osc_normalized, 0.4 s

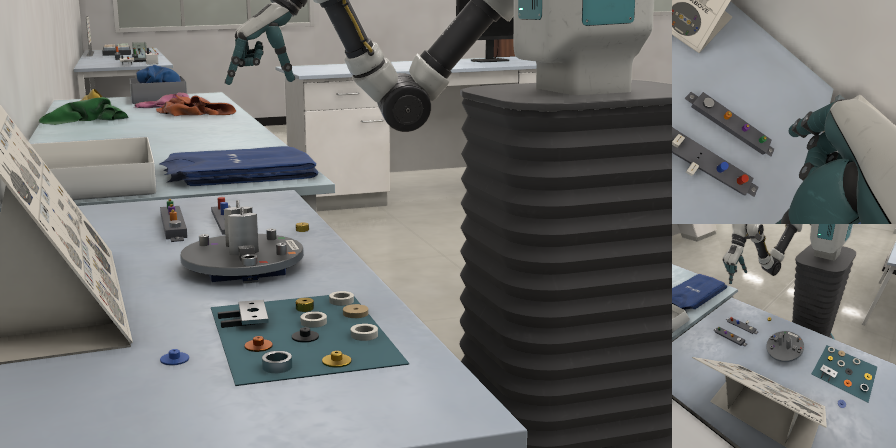R 489 -281 268, 0 0 -100, 100 1 0, 72, tips 15 -12 123, 15 106 124, 6 44 74, -10 40 66, -22 39 60. Base. Camera 760 1367 407, -24 -94 -25, -97 25 -2

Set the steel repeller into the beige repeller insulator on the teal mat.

[0.207, 0.206, -0.122, 0.002, 0.063, 0.316, -0.49, 0.000, 0.000, 0.000, 0.000, 0.000, 0.000, 0.000, 0.000, 0.000, 0.000, 0.000, 0.000, 0.000, 0.000, 0.000, 0.000, 0.000, 0.000]
